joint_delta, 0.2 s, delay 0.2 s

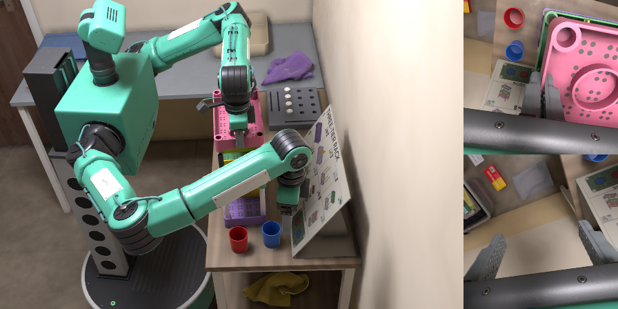R joints 114 52 -96 80 -78 105 -147, 636 -396 339, -1 0 -100, 6 100 0, 88. L joints 119 -6 -90 76 119 -94 93, 485 -174 365, 0 1 -100, -19 98 1, 3. Torso joints 567. Base. Camera 677 -1195 1269, -15 72 -67, 99 15 -7

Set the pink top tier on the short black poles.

L483501489515486517512497 B500500500
